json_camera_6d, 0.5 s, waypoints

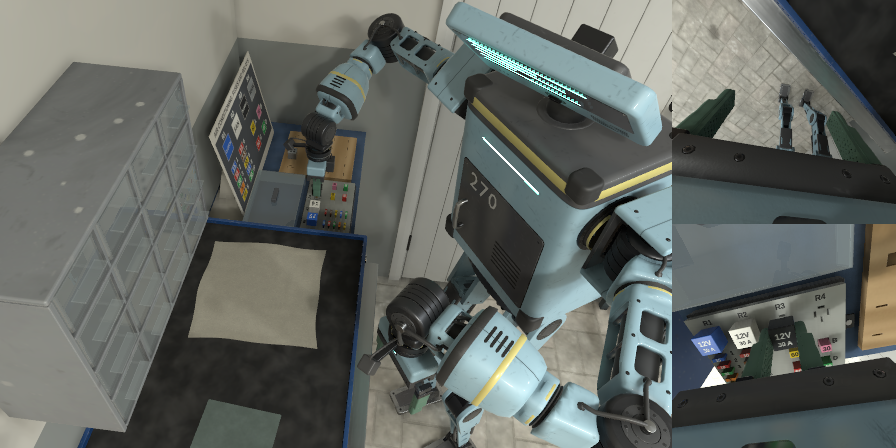R -53 -104 1519, -4 68 73, 11 -72 68, 27. L 109 265 920, -5 68 73, -41 -68 61, 110. Base. Camera 1098, 5 -68 -73
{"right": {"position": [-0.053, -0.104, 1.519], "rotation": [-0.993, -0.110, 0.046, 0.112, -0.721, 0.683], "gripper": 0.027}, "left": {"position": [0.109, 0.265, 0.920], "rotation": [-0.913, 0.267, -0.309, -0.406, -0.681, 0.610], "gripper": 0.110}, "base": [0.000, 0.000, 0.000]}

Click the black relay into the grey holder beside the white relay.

{"right": {"position": [-0.054, -0.100, 1.522], "rotation": [-0.993, -0.110, 0.046, 0.112, -0.720, 0.684], "gripper": 0.000}, "left": {"position": [0.109, 0.265, 0.920], "rotation": [-0.913, 0.268, -0.309, -0.406, -0.681, 0.610], "gripper": 0.110}, "base": [0.000, 0.000, 0.000]}
